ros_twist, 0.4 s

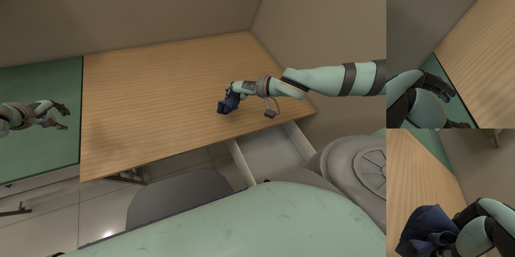R 398 -268 922, 26 6 -96, 66 72 22, 11, tips 9 21 105, 18 44 106, 3 45 108. L 463 311 912, 0 0 -100, -100 -1 0, 44, tips 12 -11 104, 18 -68 105, 4 -68 105. Base. Head -17 56. Camera 136 -21 1321, 40 -16 -90, -29 -96 5

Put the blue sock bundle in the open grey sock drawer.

right_twist: {linear: {x: -0.092, y: -0.167, z: -0.011}, angular: {x: -0.08, y: -0.09, z: -0.08}}
right_gripper: {position: 0.000}
right_thumb: {thumb_x: 0.000, thumb_y: 0.000, thumb_z: 0.000}
right_index: {index_x: 0.000, index_y: 0.000, index_z: 0.000}
right_middle: {middle_x: 0.000, middle_y: 0.000, middle_z: 0.000}
left_twist: {linear: {x: 0.000, y: -0.001, z: 0.000}, angular: {x: 0.00, y: 0.00, z: 0.00}}
left_gripper: {position: 0.044}
left_thumb: {thumb_x: 0.000, thumb_y: 0.000, thumb_z: 0.000}
left_index: {index_x: 0.000, index_y: 0.000, index_z: 0.000}
left_middle: {middle_x: 0.000, middle_y: 0.000, middle_z: 0.000}
cmd_vel: {linear: {x: 0.000, y: 0.000}, angular: {z: 0.000}}
head: {pan: 0.00, tilt: 0.00}
